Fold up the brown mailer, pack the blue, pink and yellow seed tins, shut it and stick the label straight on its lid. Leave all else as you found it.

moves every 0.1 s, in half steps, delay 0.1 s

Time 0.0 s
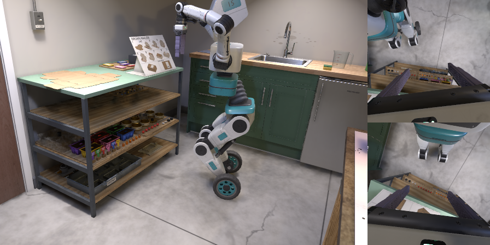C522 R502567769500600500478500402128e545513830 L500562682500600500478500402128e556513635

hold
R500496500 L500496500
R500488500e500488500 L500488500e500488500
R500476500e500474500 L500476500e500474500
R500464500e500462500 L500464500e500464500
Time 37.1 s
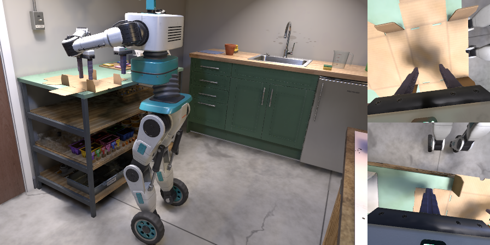C522 R408602716500600499450499413000e465511759 L359603672500600500586500450070e371546598

R474528591
R471526565
R475522537
R485512514
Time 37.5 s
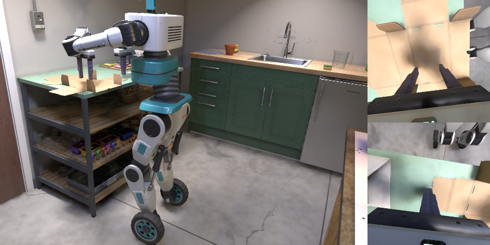C522 R403608735501600499450499413000e469515761 L358603672500600500587500450070e371546598

R495504504
hold
hold
hold
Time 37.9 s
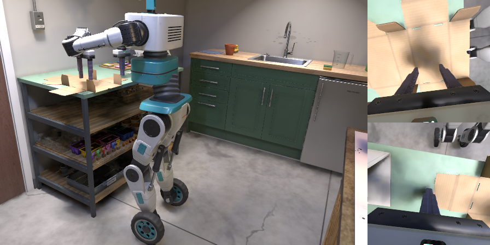C522 R401609737500600500450500413000e468516760 L359603672500600500586500450070e371546598

hold
R499500498
hold
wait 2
R498512501 L500530503
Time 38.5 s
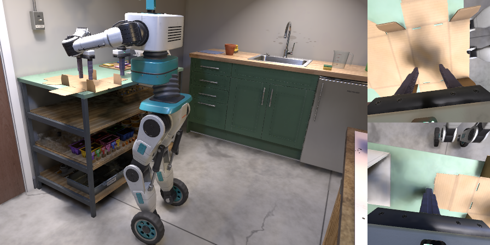C522 R401609736500600500450500413000e468516760 L358603672500600500586500450070e371546598

R497522500 L498558504
R495522496 L500560503
R495516494 L500540503
R496508491 L500520500
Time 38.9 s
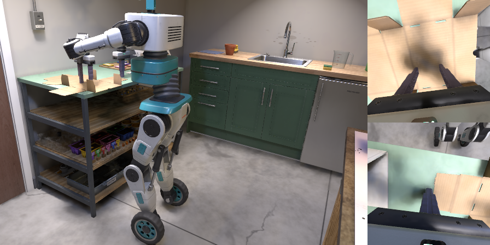C522 R400613736500600500450500413000e466517760 L358612672500600500587500450070e372550599

R491504489
R490502490
R490500487
R489490486
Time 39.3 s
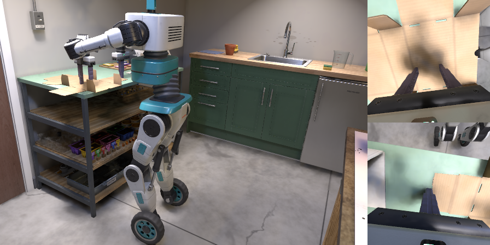C522 R400614735501600501450501414000e464518759 L358613672500600500587500450070e372550599

R489478486e498484497
R488462484
R487450483
R487448480
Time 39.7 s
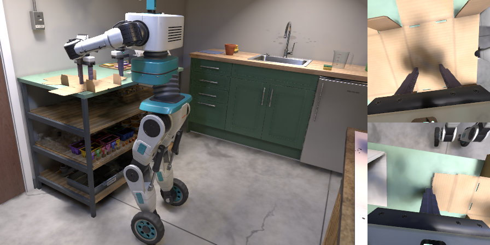C522 R399609734501600501450502414000e464515759 L358613672500600500586500450070e372550599

R487454480
R489474486
hold
R495500496
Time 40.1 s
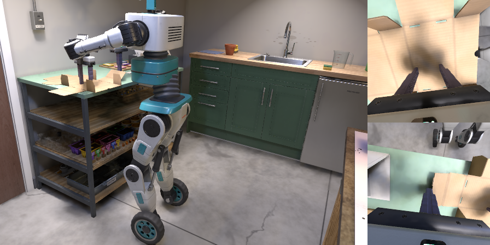C522 R398600731501600501450501413000e464512758 L358613672500600500586500450070e372550599

hold
R495500496
R491496489
R485492481
R483494478
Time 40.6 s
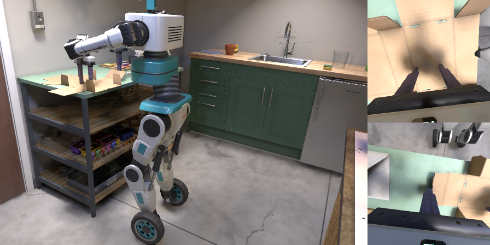C522 R397600730501600500450501413000e463512758 L358613672500600500586500450070e372550599

R483496478
R484494479
R483494478
R488498484
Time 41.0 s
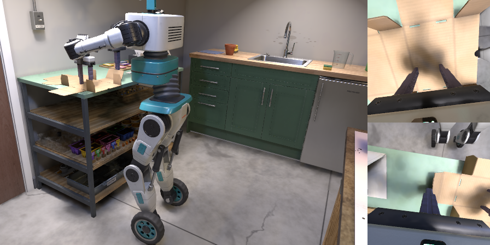C522 R395598726501600500450501413000e460511757 L358613672500600500586500450070e372550599

R495504496
R505510514
R513518527
R517524532
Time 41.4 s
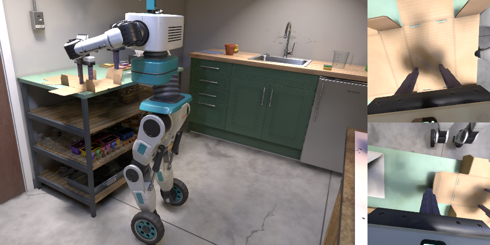C522 R394598726500600500450500413000e460511757 L358613672500600500586500450070e372550599

R517528532e523510510
R524528535e529508511
R531524534e537508512
R521516521 L500518500500498500500
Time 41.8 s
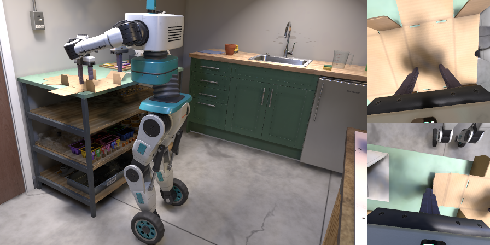C522 R399603733500600500450500413000e465513759 L358613672500600500586500450070e372550599

R506506508
hold
hold
hold
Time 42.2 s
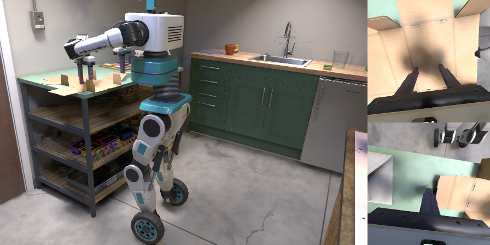C522 R402605735500600500450500413000e469514760 L358613672500600500586500450070e372550599

hold
R497502502
hold
R497502502
hold
R498502501
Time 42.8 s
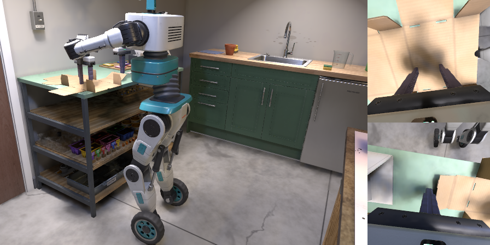C522 R402605736500600500450500413000e468514760 L358613672500600500586500450070e372550599

hold
R523496487
R564482461
R574470428
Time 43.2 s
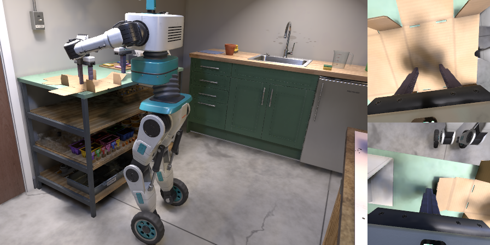C522 R405604734500600500450500413000e470514761 L358613672500600500586500450070e372550599

R552462400
R518462383e453466485
R490466374e411458470 L499518498
R467476372e384462453
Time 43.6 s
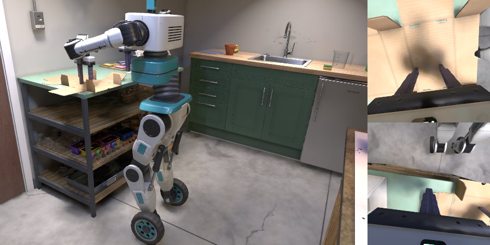C522 R415596712499600501450500413000e472510760 L358613672500600500586500450070e373550599

R458490369e374470438 L498518497
R461504364501500504540e373478423
R476516357507500515540e376480404
R485528363510498520540e382488389
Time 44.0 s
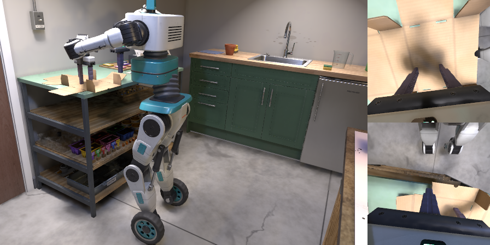C522 R408594683497600503450501414000e446503747 L358613672500600500586500450070e372550599

R482540378507498520540e397502382
R468550396505500516540
R455560408504500512540
R455566434503500508540
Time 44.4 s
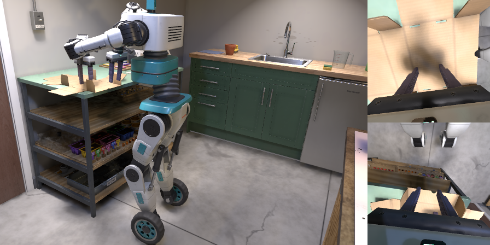C522 R403603658484598510450501413065e423503722 L358613672500600500586500450070e372550599

R470566470500500503540
R483554498497500502533
R486532505
R486512505
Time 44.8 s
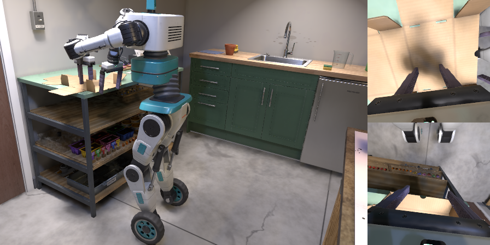C522 R398615653482598511450500413128e416512711 L358613672500600500586500450070e372550599

R489500506
R491490504
R491476504
R488464507501500502500
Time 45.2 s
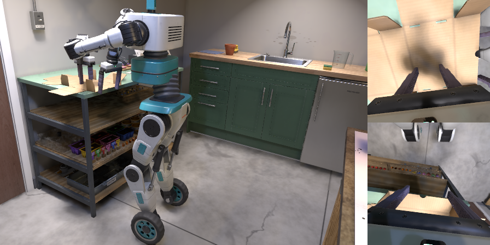C522 R397615653482598510450500413128e416512712 L358613672500600500586500450070e372550599

R480456510505500506500
R471452515506500511500
R463452521508500514500
R457458523512500519500
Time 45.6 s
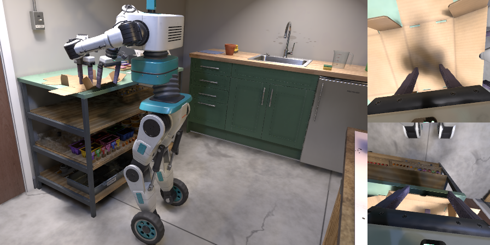C522 R393605655478597512450500413128e418507713 L358613672500600500587500450070e372550599

R454466525511500521500
R452474526511500521500e505472486
R452480526512500519500
R461484522509500516500
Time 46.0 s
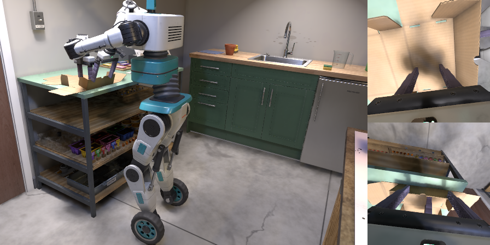C522 R385599660465591520451500413128e419501712 L358613672500600500587500450070e372550599

R472486516506500511500
R483494511
R489506506
R492514503 L499512496
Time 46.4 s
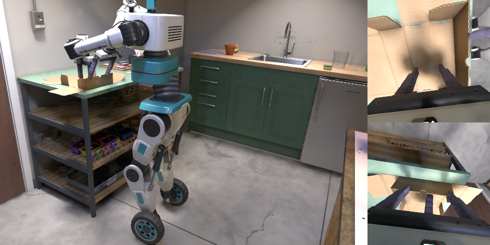C522 R380596663459588523450500413128e420498711 L358613672500600500587500450070e372550599

R497514502500500500500 L500498497
L480484497500500500516
L444466500
L424466503503500498500
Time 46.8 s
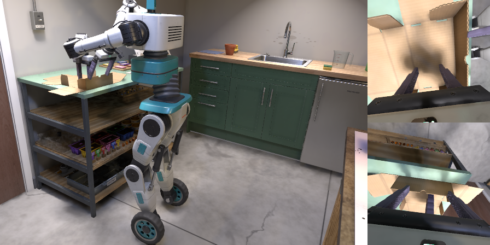C522 R380596663458588524450500413128e420499710 L355610672500600500587500450070e372549599

L425480507511500494500
L429494509514500492500
L427496510517500492500
L436498491514500495500
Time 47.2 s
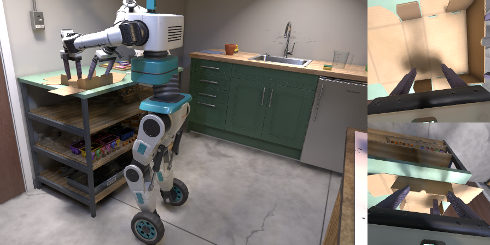C522 R380596663458588524450500413128e420499710 L339606673505600508587499450086e372543601

L444500453
L459502443
L481502469500500500500
L495502494
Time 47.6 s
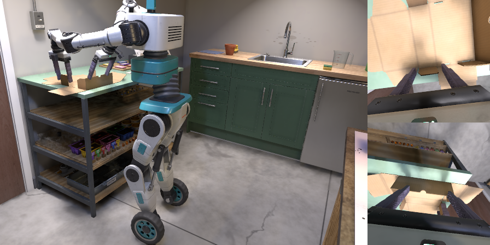C522 R380596663458588524450500413128e420499710 L329606665507599512587501450086e370542597

L498502501
hold
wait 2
L497504502
hold
